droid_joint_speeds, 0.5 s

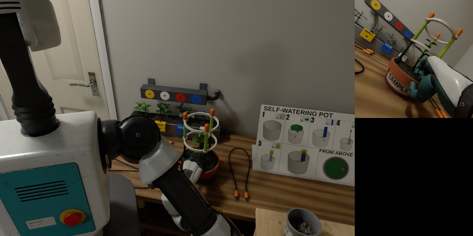R joints -48 30 113 -82 -51 121, 269 -399 75, 57 -42 -71, 57 -42 70, 11, tips 18 29 106, 18 66 108, 6 44 74, -10 40 66, -21 39 60. Torso joints 377. Base. Camera -452 -170 823, 82 -19 -54, -23 -97 0

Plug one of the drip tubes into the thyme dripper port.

[0.01, 0.00, -0.06, -0.04, 0.01, 0.06, 0.79, -0.002, -0.012, 0.002, -0.002, 0.012, 0.000, 0.000, 0.000, 0.000, 0.000, 0.000, 0.000, 0.000, 0.000, 0.000, 0.000, 0.000, 0.000, 0.000]
